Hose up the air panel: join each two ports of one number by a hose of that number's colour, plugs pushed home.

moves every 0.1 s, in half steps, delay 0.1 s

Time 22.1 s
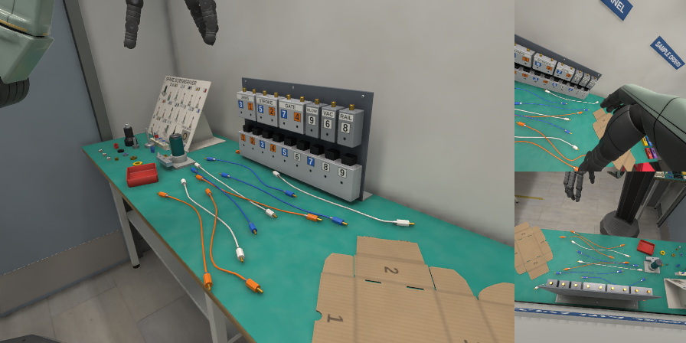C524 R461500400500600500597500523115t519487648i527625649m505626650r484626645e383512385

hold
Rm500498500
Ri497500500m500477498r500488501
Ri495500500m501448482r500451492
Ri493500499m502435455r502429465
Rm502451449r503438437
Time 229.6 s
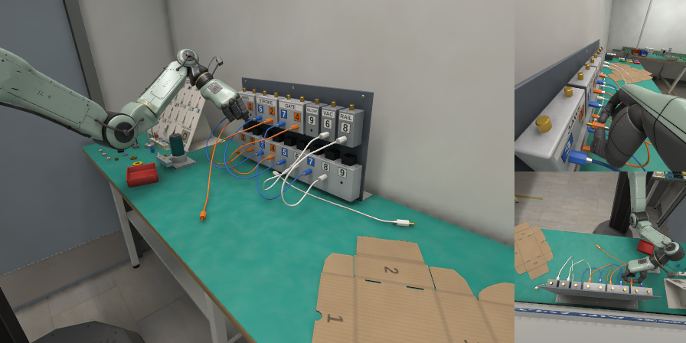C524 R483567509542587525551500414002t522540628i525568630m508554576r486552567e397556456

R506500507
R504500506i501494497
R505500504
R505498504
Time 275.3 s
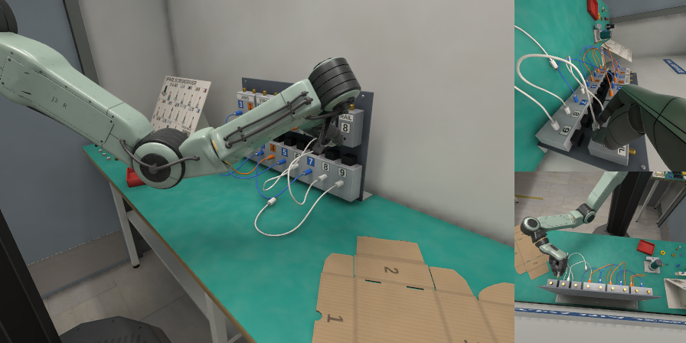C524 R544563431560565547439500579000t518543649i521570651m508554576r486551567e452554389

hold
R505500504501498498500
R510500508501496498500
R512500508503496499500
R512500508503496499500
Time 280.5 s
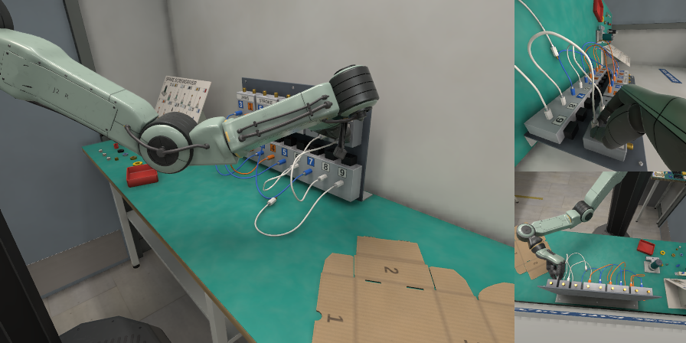C524 R550562435559558556431500573000t524546648i522571651m508554576r486552567e458546390

R531510526
hold
hold
hold
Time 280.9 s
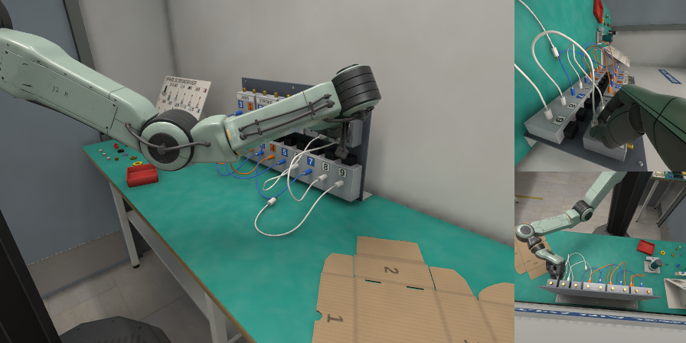C524 R550562435558558557430500572000t525547648i522572651m508554576r486552567e459545390

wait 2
R516506514
R505502504
R502500501
R500500500t499527489i504470487
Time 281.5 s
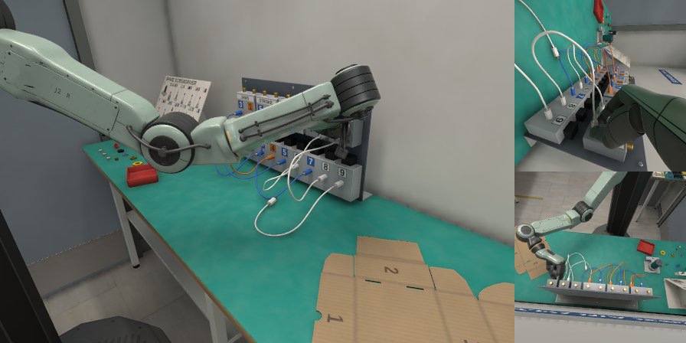C524 R550562435559558557430500572000t525546648i522571651m508554576r486552567e458546390

R501500498t500510497i501490497
Rt501500500i499500500
Ri499501500
R501500498t501499500i500500499
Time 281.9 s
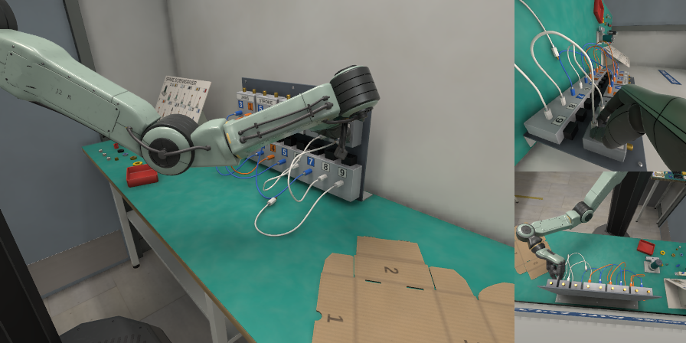C524 R550562435559557557431500572000t524545649i522573652m508554576r486552567e457547389

Ri500500499
R500500500t501497499i500501499
R499500502t499493499i499504499m500499503r500498503
Rt497492500i499504499m500499505r500497507
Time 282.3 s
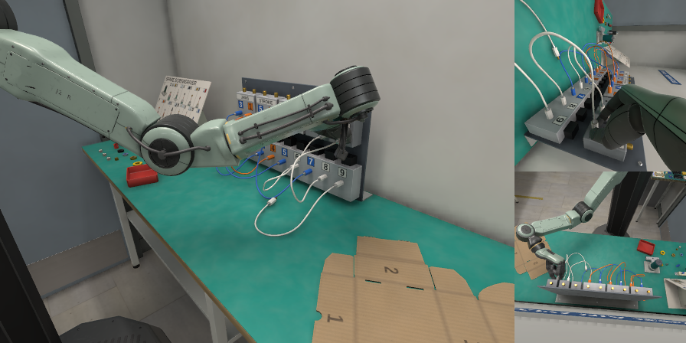C524 R550562435559557557431500572003t525543648i522575651m508554576r486552567e457547389

Rt496494500i499502499m500501508r500497508
R499500502500502500500t496498501i499500500m500499508r500498508
R496502501497508503500m500500505r500499506
R491504501494514506500t496499500i500499500
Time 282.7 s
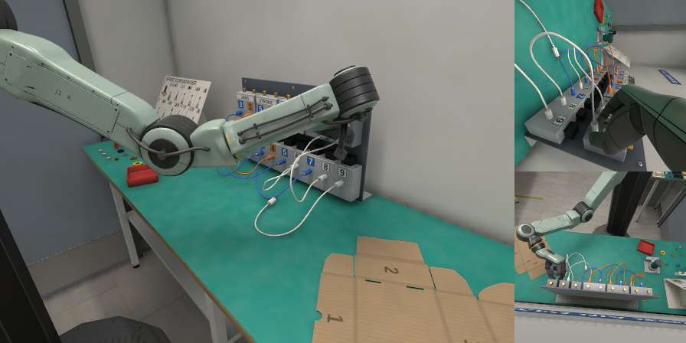C524 R550562435560557556432500573009t522537649i521578650m508553585r486548577e456548390

R489506502493518508500m499500503
R489506502495518509500t499500500i500499500m499499504
Rm500500503
R497500501499502502500t501500500m500500502
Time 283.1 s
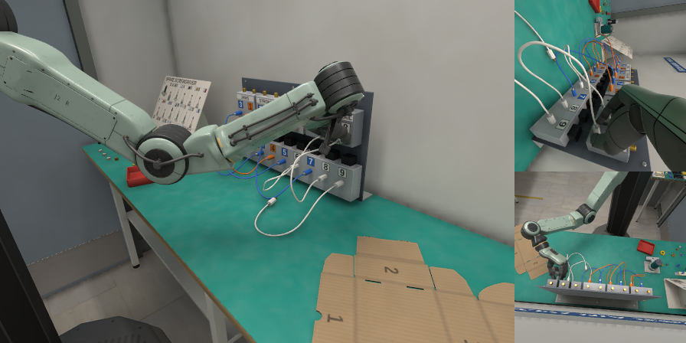C524 R548563435563563546441500581009t519536649i521577650m508552588r486548579e453553391

hold
Rt500504500i500496500
Rt500505500i500494500
Ri501494500
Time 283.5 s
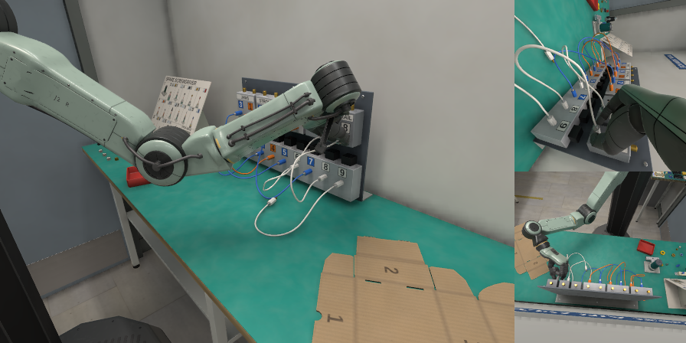C524 R548563435562564545441500581008t519537649i521576650m508552589r486548579e453553391

Rt500499500i501494500
Ri501494500
Rt501507498i501493498
Rt502522493i503482493m500500497r500501498
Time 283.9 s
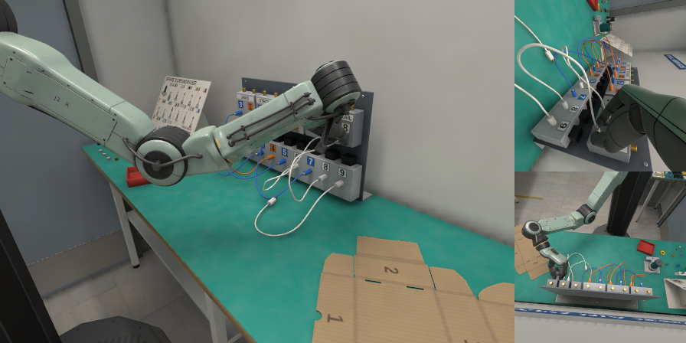C524 R548563435562564546441500581004t519538649i522570651m508552589r486548579e453553391

Rt504534487i505472486m500500496r500500496
Rt504536485i506469484
Rt505536485i506468484m500500496r500500497
Rm500500496r500500497
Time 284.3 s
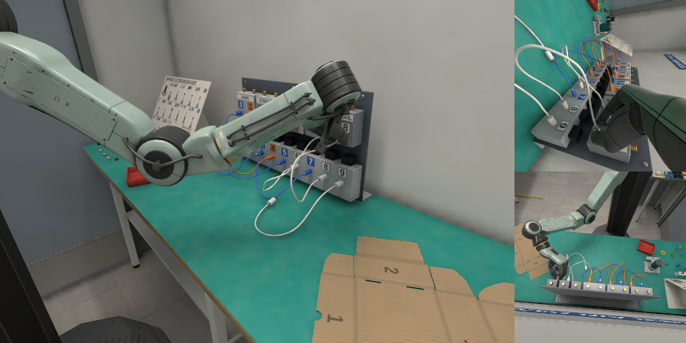C524 R548563435562564546441499581000t519541648i522568650m508552586r486548576e453553391

Rt505535485r500500497
Rm500500496r500501497
R502500501m500500496r500501497
R504498501497500503500
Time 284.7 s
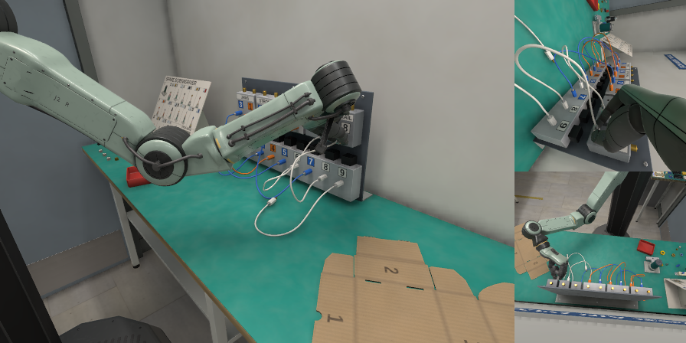C524 R548563435562564545441500581000t519541648i522568650m508553581r486549572e453553391

R505496504496498505500m500500497r500501497
R508498507
R512498508m500501497r500501498
R511500510
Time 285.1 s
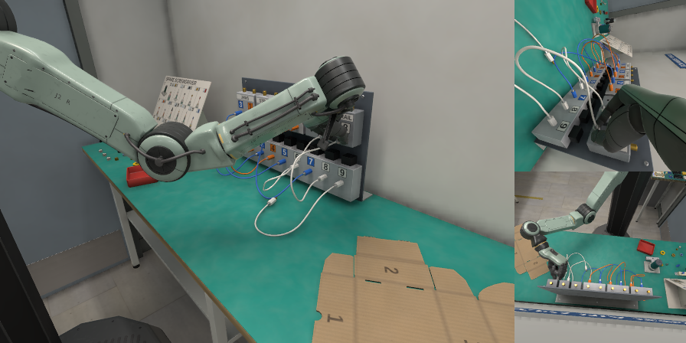C524 R548563435560566545441500580000t520541648i522568650m508553578r486550569e455550392

R511500510r500501499
R513500511
R515500512
R517500512
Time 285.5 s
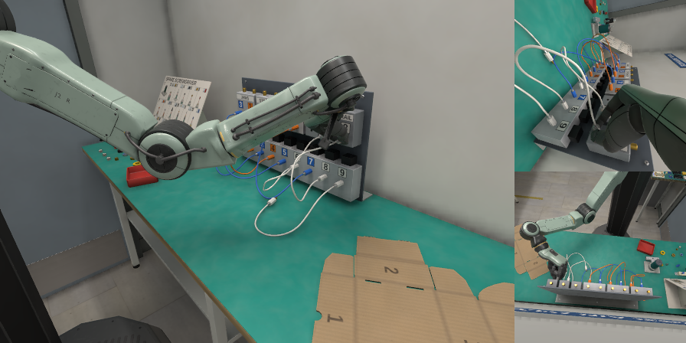C524 R549563435560566545441499580000t520541648i522568650m508554576r486551568e455550392

hold
hold
R508500507
R502500501
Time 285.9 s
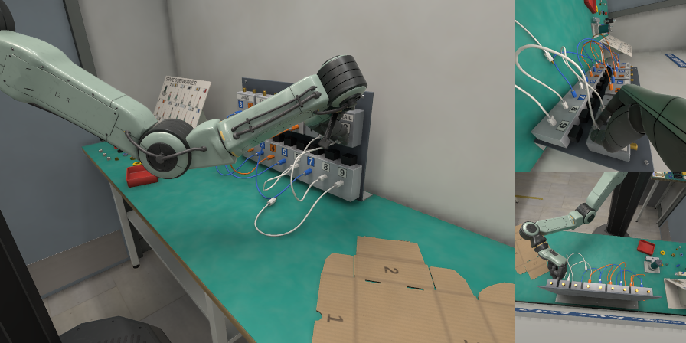C524 R549563435560567545440499580000t521541648i522568650m508554576r486551568e455550392

R499500497
R495498496500500500500t503526490i505475489
Rt501509497i501491497
R497498497t501500500i501500500
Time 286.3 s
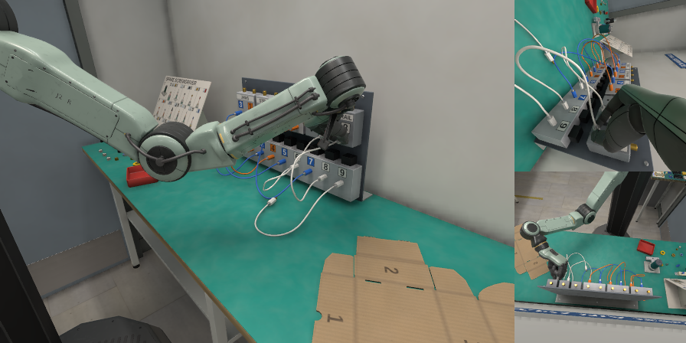C524 R548563435560566545441500580001t519541648i522568650m508554576r486551568e454551392

Rt501499500i501501500
hold
Rt501500500i500500499
Rt501498499i499502499
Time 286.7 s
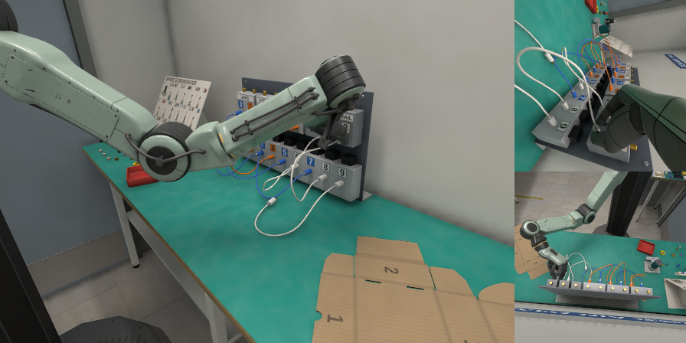C524 R548563435560566545441500580004t520539649i522571651m508554576r486551568e454551391

R500500500t501495500i499505500m500499503r500499503
Rt500495500i499506500m500500505r500498507
Rt499498500i499504500m500497507r500497508
R498498499m500499508r500498508
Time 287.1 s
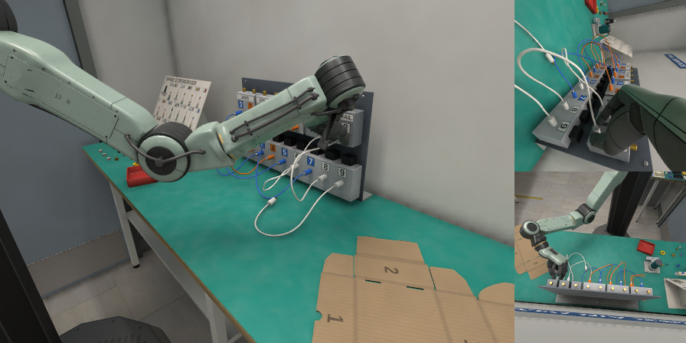C524 R548563434560566545441500580009t520535648i521575650m508553578r486550571e454551391

R489486494t499501500m500500505
R480476484502502501500i500499500m500501505r500500503
R466472471506512506500r500500502
R454478463511520512500m500500503
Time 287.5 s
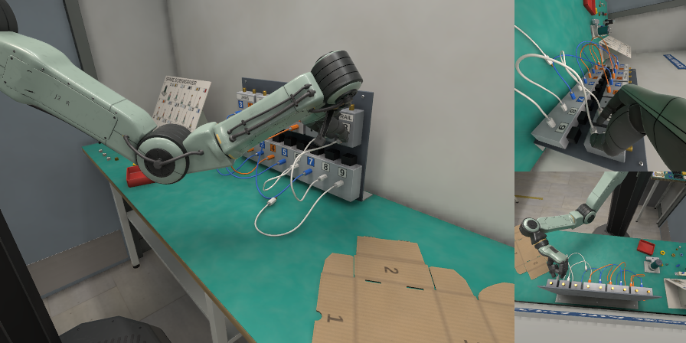C524 R546560433560566545441499581010t519535648i521577650m508552586r486548578e453552390

R455488465516524514500m500500502
R465496473516524514500
R480500484511516510500
hold
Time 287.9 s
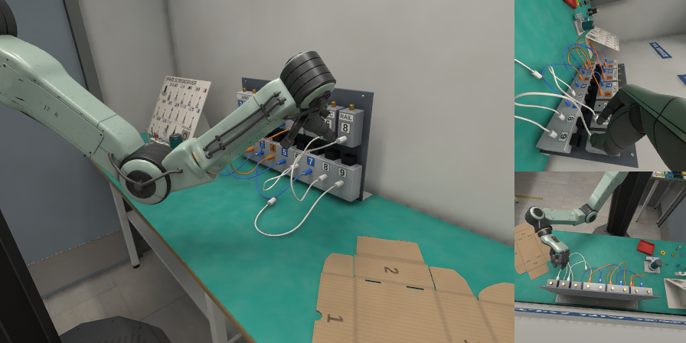C524 R536557425561568541458484589009t519536648i521576650m508552589r486548580e443562386

R500500500
hold
hold
Rt500495502i499507502
Rt499481503i498523503
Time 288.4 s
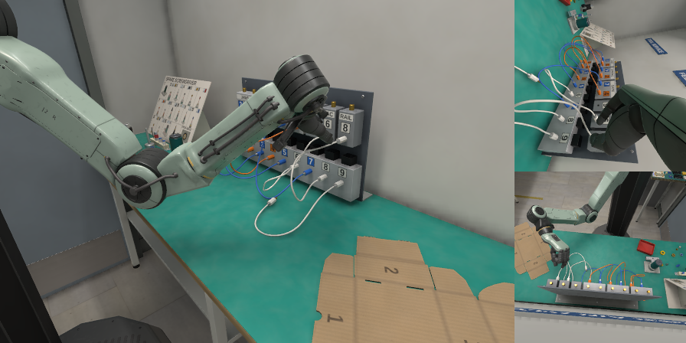C524 R536557425561568541459483590009t519536648i521576650m508552589r486548580e443562386

Rt500465502i499537501
Rt501460498i500537497
Rt501468496i500528495
hold
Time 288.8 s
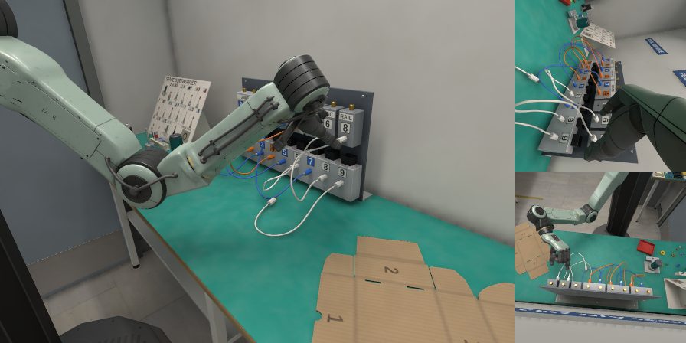C524 R536557425561568541459483590066t519499650i520615651m508552589r486548580e443562386

hold
Ri500501500
R498500499502502501500t500501501i500498501
R485500488508512507500t500505501i500495501
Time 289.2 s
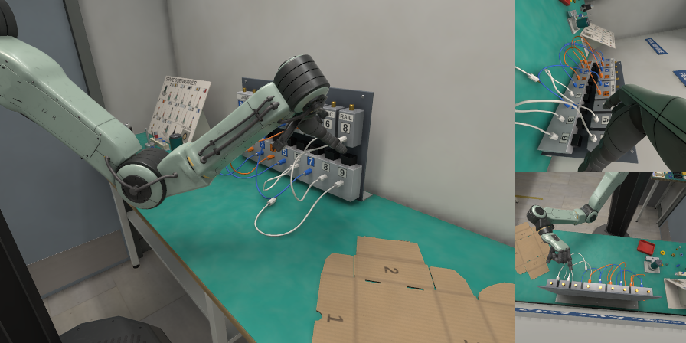C524 R536557425561568541459483590083t519487647i519625648m508552589r486548580e443563386

R471502479514522514500t500508501i500492501
R466504475516526516500t500511501i500491501
R466506477517528517500t500510501i500490501
R465506479518528515500i500490500
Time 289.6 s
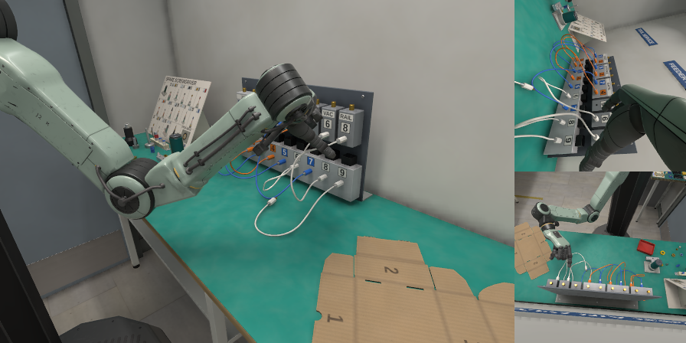C524 R530557421561570538474472592072t519494648i519617650m508552589r486548580e436568385

R465508479518528515500t500505499i500489500
R464508481517528517500t500503498i500489497
R464508483517528517500t500506499i500490491
R464510483517526517500t500508500i501490486
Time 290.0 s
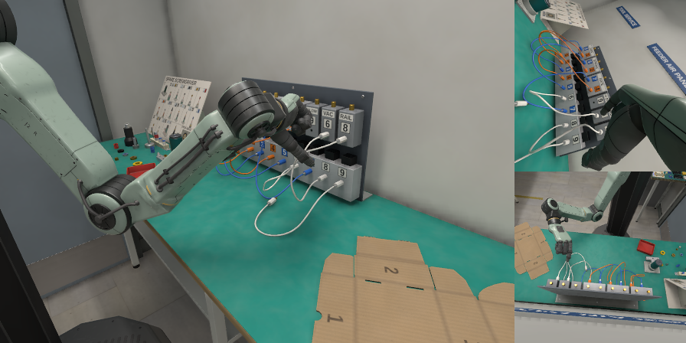C524 R522559416560573534502456590054t520503649i519601649m508552589r486548580e421578384

R464510483517526517500t500509496i502491483
R463510485516528516500t500510489i502491489
R463512485516528516500t501511484i502490495
R462512487518528515500t502510483i501490499
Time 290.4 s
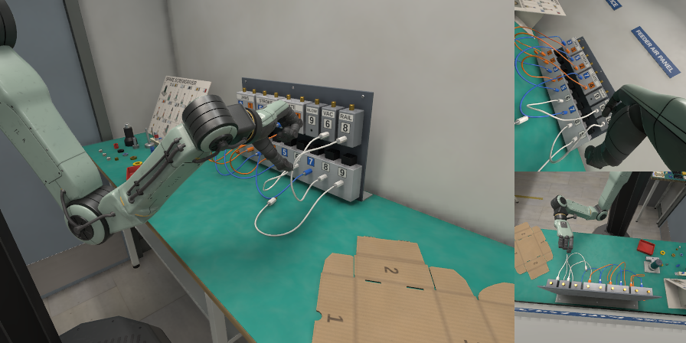C524 R514561412557576532523448582038t520514645i522589632m508552589r486548580e412582386

R462514489518528515500t502509489i501495499
R463516489516528516500t501510495i500496500
R463516489516526516500t500509499
R465518492517526517500t500507500
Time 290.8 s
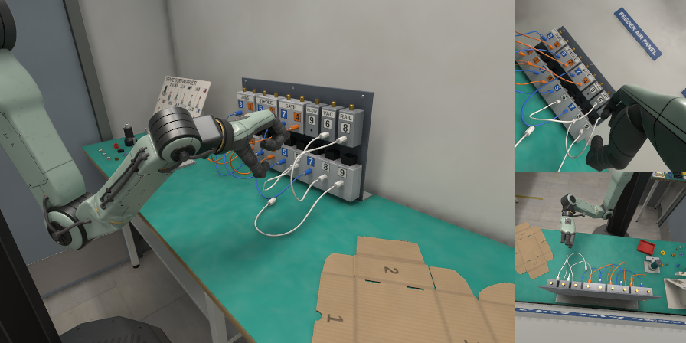C524 R506564409555578530546442567021t522526629i523581630m508552589r486548580e398587389

R466522494517528517500t501500499i501495498m500500499r500500499
R468526499516528516500t500497500i500500499m500500501r500501500
R471530503516528516500t501500500i500501500
R475532504517528517500t500503499i500499499m500501500r500500499
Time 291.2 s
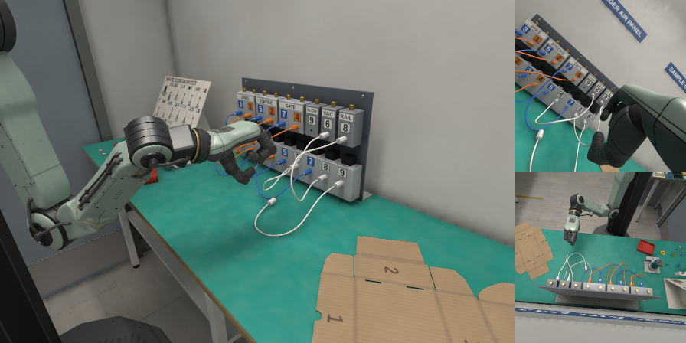C524 R498569408551581529566442547015t522530628i523577630m508552589r486548579e385590393

R478534507518528515500t501509497i501492497m500500497r500500496
R481536510516528514500t500501500i500501500m500501500r500499500
R485538514516528516500m500500501
R490538516517526517500t499497502r500500503
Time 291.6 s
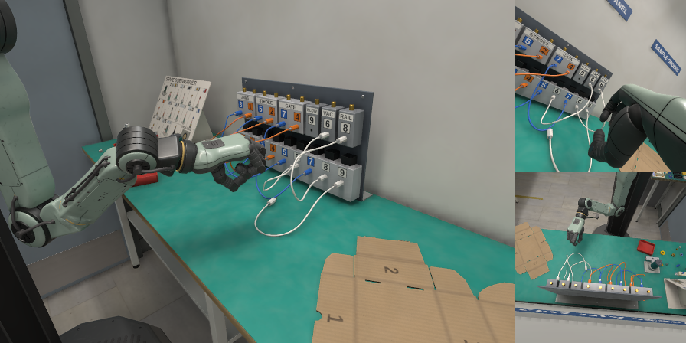C524 R493577409547583530581446524008t523536627i524574628m508552588r486549577e372590397

R492538516517526517500
R494538517516528516500
R495538520516528516500
R495538520517528517500
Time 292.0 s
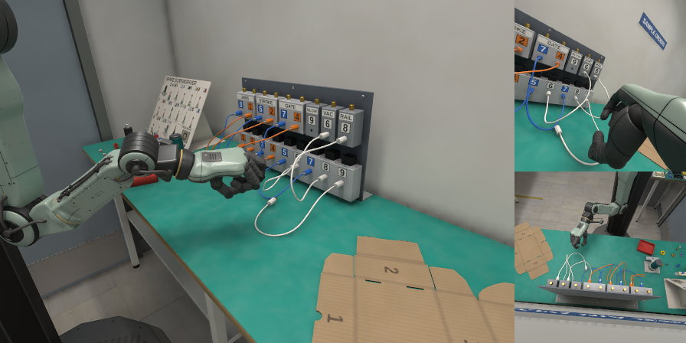C524 R491585413543585532589455499014t522533629i523580630m508552589r486548580e363590398

R498536518517528517500
R500536519517528517500
R501536522517528517500
R505536523516528516500
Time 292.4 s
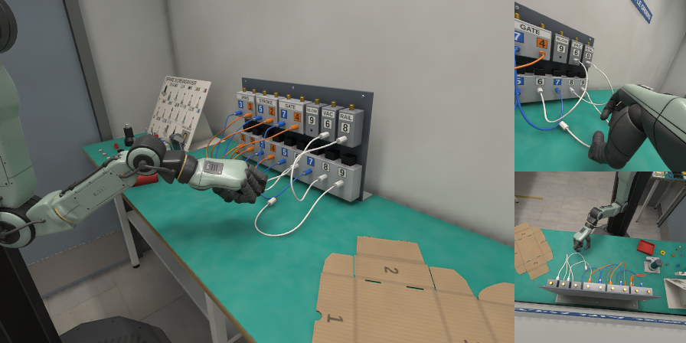C524 R490595418538586535591471472014t522533629i523580630m508552589r486548580e361590395

R507534524516528516500
R510532525517528517500
R517528525517528517500
R521524524516526514500
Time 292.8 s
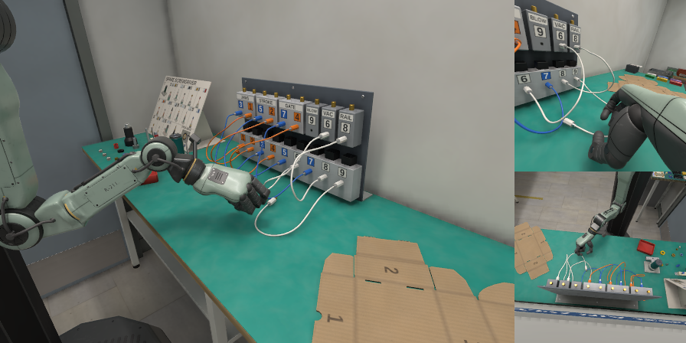C524 R492602424536585538585487450014t522533629i523580630m508552589r486548580e367590395

R523518525514524514500
R524512523509516510500
R525506519504508506500
R515504512
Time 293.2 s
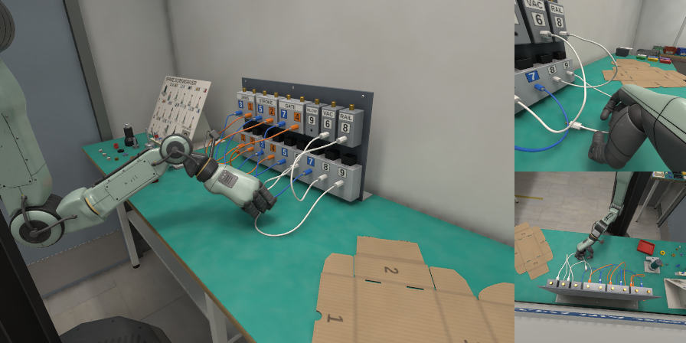C524 R496605428535585540578498437014t522533629i523580630m508552589r486548580e374591397

R505500504502500501500
hold
R498500499500500500500
hold
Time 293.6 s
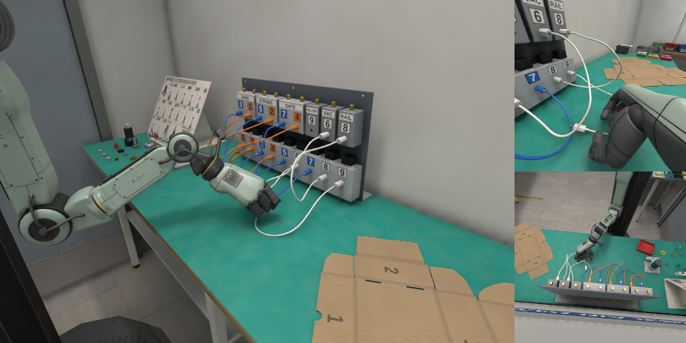C524 R498606430534585541577500436014t522533629i523580630m508552589r486548580e377590398

R501502503t500502500i500499501
R510504514t500505500i500496501
R519510526
R521518531i500495500
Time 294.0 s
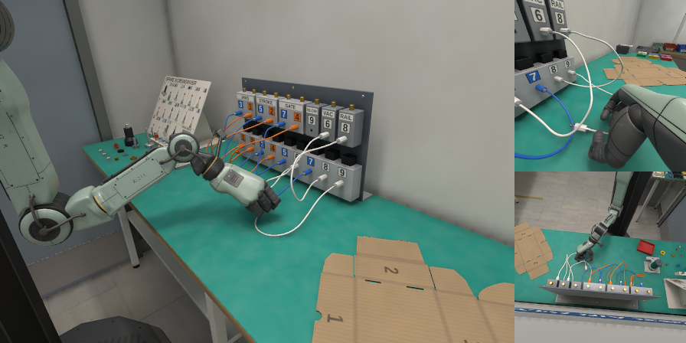C524 R500607432534585541577500436010t522536629i523578631m508552589r486548580e379590399

R519520530500498500500
R514520520t500501500i500498500
R507518511t500499500
R505512510t500499499i500497499m500500499r500500499
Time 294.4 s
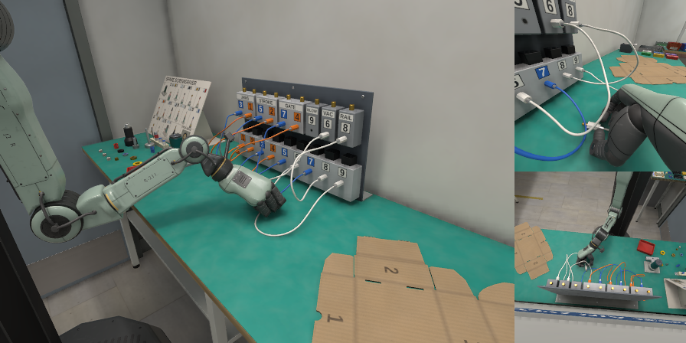C524 R503611437533585541577500436006t522538629i524574631m508552589r486548580e382590400

R507508511t500499500i500499500m499500500r500500499
Rt500499500i500499499
R501506503t500502500i500497499m500500499r500500499
Rt501505499i501495498m501500496r500500496
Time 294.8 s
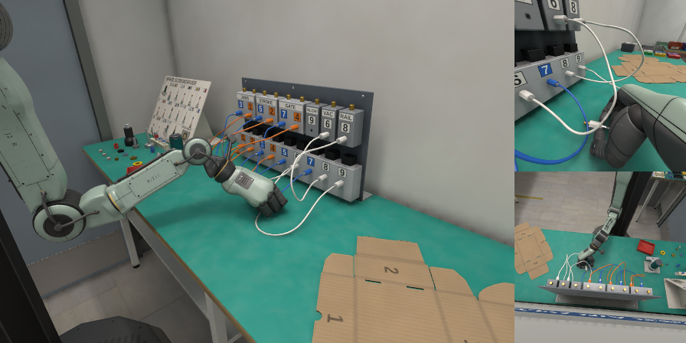C524 R504612439534585541577500436006t522538628i524573631m508552589r486548579e383590400

Rt501507498i501493497
Rt501508497i501493497m500500496
Rm500500496r500500497
R499504497m500500496r500500497
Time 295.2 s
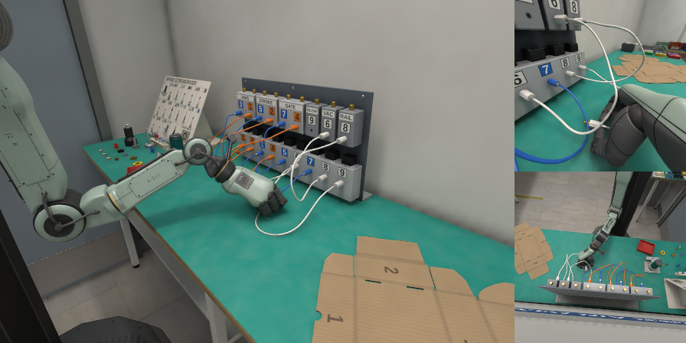C524 R504612439534585541577500437001t523541627i525569629m508552584r486549576e383590401

R491494488t500507498i501494498m500500496r500500497
R481484474m500500496r500501497
R466476452500504500500t500506498r500501497
R455468435500506500500t501503499i501497499m500500497r500501497
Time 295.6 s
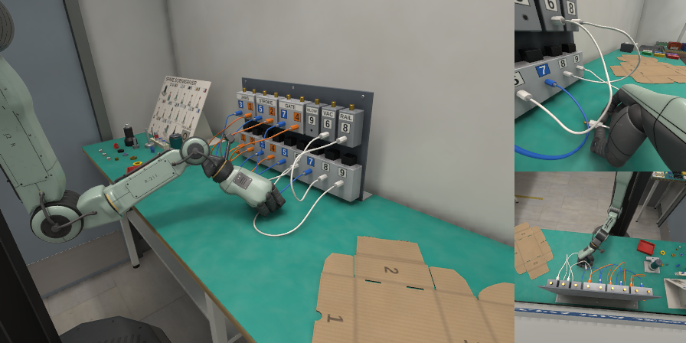C524 R503611436533585541577500437001t522541628i524569630m508553580r486549572e381590400

R454450437499508502500m500501498r500501497
R462428451497510501500i501496498m500501498
R477410475497512501500t500505498i500495498r500501498
R491402495497512503500i500494497m500501499r500501499
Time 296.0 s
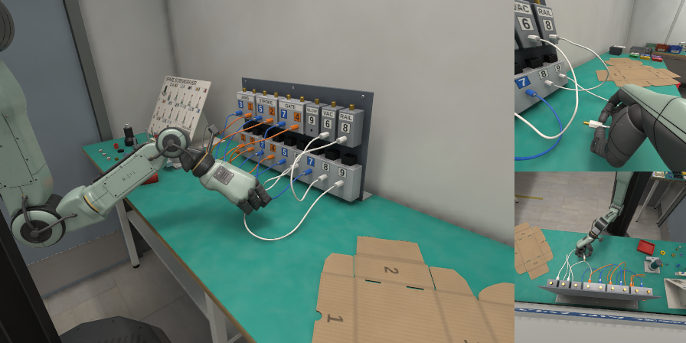C524 R493600423536585539573500432001t523541628i525570630m508553577r486550569e374591397

R509398512497512503500t501506497i501494497
R521402524499512504500t501507497i501493496
R537412539499512504500
R552426552497514501500t501508497i501492497
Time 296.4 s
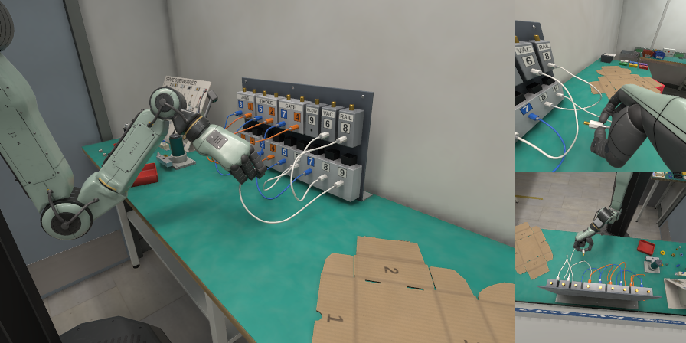C524 R494578425538586534567500425001t522541628i524569630m508554576r486551568e390589403

R563444561497512501500
R572458566499512502500
R576474567499512502500
R576488567499512502500
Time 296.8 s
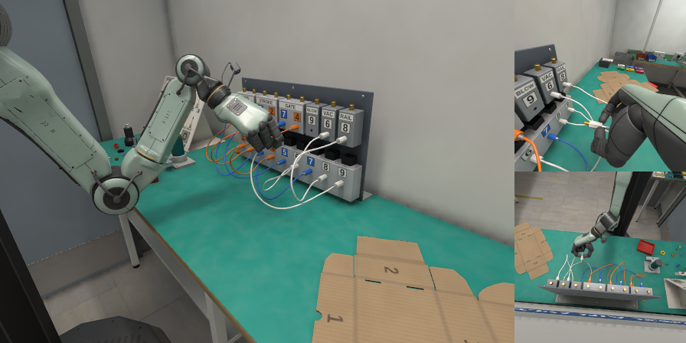C524 R507566437540587529559500419001t522541628i524569631m508554576r486551568e412581416

R571504563500510500500
R565516557498508499500
R549518541
R533510527501502498500
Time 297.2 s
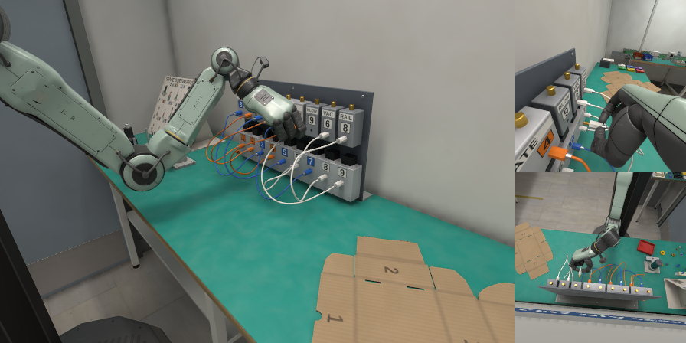C524 R523566451541588524552500415001t522541628i524569631m508554576r486551568e424572427

R517504512
Rt501507497i501494497
Rt501504498i501496498
Ri501497498
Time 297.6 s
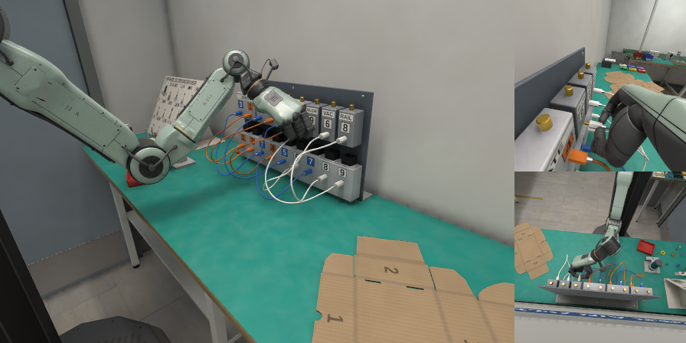C524 R528567454541588524551500414001t522541628i524569631m508554576r486551568e426570429

Ri501496498m500500501
R499500497504498495500t501506498i501495497
R499498497507498492500i501494497
R500498500504498495500m500500499
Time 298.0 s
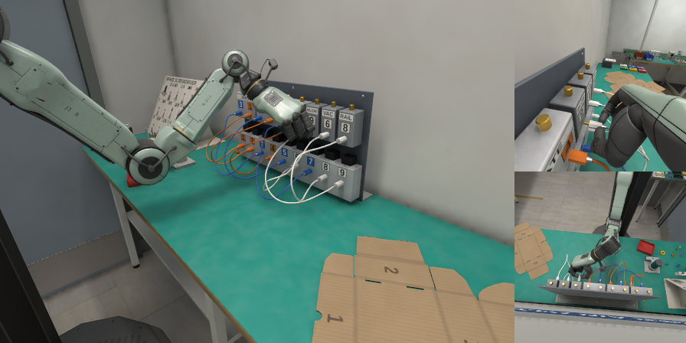C524 R528567454543586526552500415002t522541628i525569631m508554577r486551568e424572427

R503498503t501507497
R506500506
R506500506
R505500504
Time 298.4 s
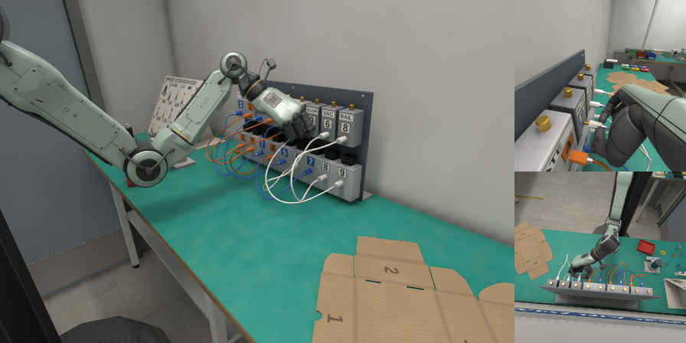C524 R528567455544585527552500415001t523541628i525569631m508554576r486551568e425571428

R503500503i501493496
R504500506t501509496i501491495
R507500509t501510496i501490495
R509500512t502512494i502488494
